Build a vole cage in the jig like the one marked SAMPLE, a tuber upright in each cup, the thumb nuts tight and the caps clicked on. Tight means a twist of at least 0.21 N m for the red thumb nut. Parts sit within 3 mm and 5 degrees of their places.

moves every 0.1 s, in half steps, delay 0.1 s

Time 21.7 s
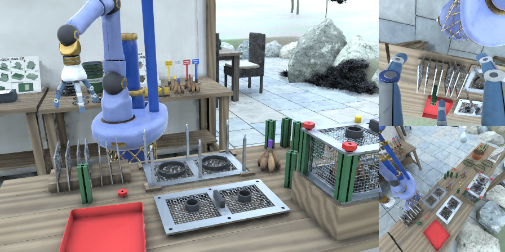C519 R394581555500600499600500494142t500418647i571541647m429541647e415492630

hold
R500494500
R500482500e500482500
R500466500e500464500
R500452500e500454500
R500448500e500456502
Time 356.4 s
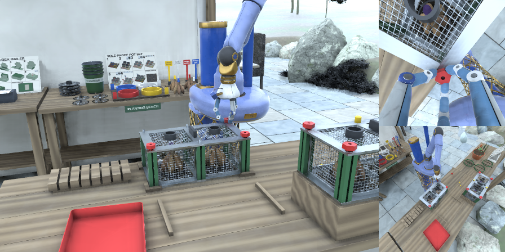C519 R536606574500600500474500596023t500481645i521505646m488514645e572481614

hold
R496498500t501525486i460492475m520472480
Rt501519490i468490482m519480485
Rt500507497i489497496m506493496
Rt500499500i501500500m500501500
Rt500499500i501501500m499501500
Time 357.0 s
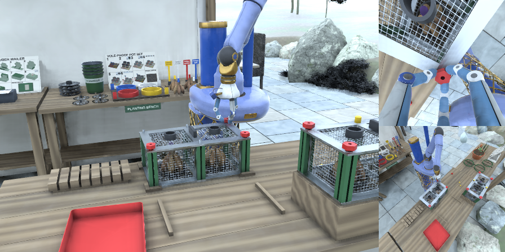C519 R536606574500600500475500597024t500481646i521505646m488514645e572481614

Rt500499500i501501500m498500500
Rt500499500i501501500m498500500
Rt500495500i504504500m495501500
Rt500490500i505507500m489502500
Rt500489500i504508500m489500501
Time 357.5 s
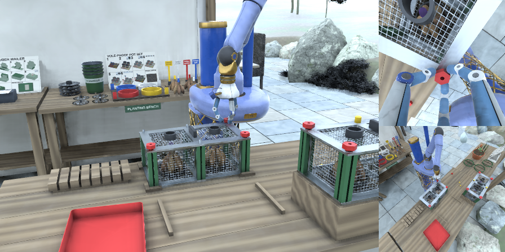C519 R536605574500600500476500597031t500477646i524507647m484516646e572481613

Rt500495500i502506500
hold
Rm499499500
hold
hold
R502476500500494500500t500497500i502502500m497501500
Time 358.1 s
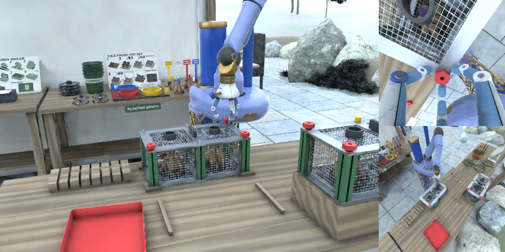C519 R536605574501600500476500597046t500469646i527515647m474516647e572481613

R506454497500484500500
R523456492500458500500
R543472484500432502500
R556490479500416502500
R562504480500412500500
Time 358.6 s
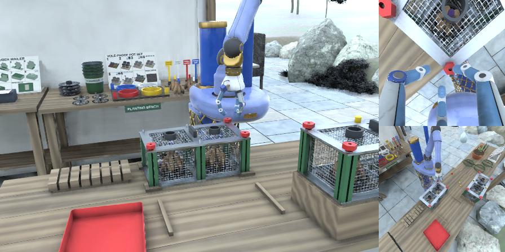C519 R542597572500600500443500582052t500466646i529517647m471517647e570478622

R567512482500410498500
R569518485500410498500
R569520489500412498500
R570522493500412498500
R570522497500410498500
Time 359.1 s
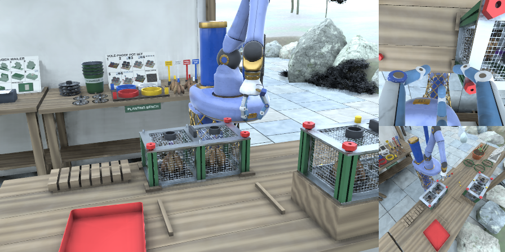C519 R560601568500600500401500514052t500466646i529517647m471517647e570478621

R570522499500412498500
R573524503500412498500
R571526505500412498500
R571526511500412498500
R572526513500410498500
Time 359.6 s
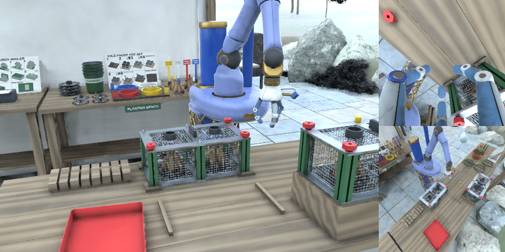C519 R579608569499600500422499438052t500466646i529517647m471517647e574480618

R572526517500412498500
R572528521500412498500
R573528525502412498500
R571528527502412498500
R567528532500412498500
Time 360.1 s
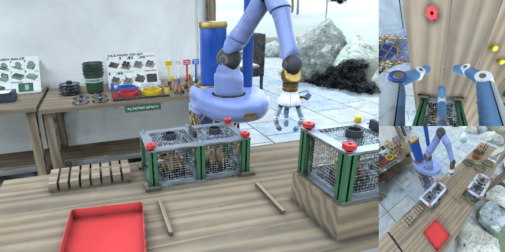C519 R598615574499600500491500400052t500466646i529517647m471517647e580484615

R570528536500410498500
R568528540502412498500
R566530540502412498500
R560532542500414500500
R556530541500420498500
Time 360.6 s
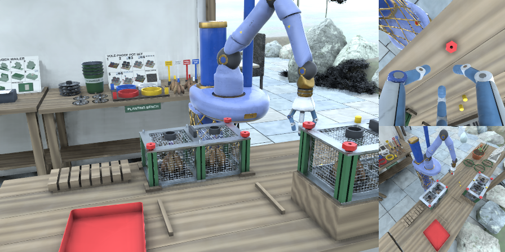C519 R616623584500600500566500425052t500466646i529517647m471517647e587489613

R543526534500436498500
R528522523500454498500
R513512513500476500500
R505504506
hold
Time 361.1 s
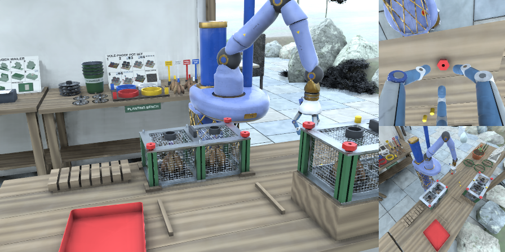C519 R624629591500600500592500461052t500466646i529517647m471517647e593494612

hold
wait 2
R500516502
R503534506
R503544506500502500500
R503542506
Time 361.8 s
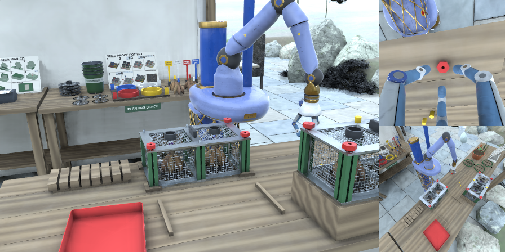C519 R624632591500600500592500460052t500466646i529517647m471517647e595496611

R500538504
R500532502
R500518500
R498506500
hold
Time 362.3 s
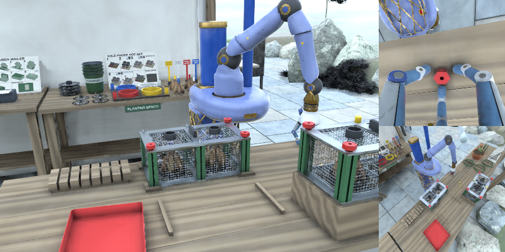C519 R625641592500600500591500459052t500466646i529517647m471517647e600503608

Rt500502500i497499500m503499500
Rt500508500i492496500m507496500
Rt500512500i489494500m510494500
Rt500512500i489494500m510494500
Rt500503499i496497498m504497498
